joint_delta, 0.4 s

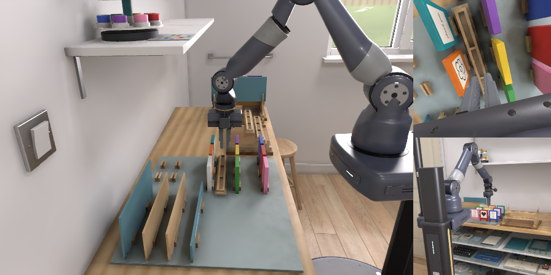R joints 18 47 88 0 45 -102, 500 -145 130, 0 0 -100, -99 12 0, 10. Torso joints 591. Base. Camera 595 812 581, -3 -91 -40, -100 5 -2

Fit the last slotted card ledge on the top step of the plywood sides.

R499571495503433499501 B500500500
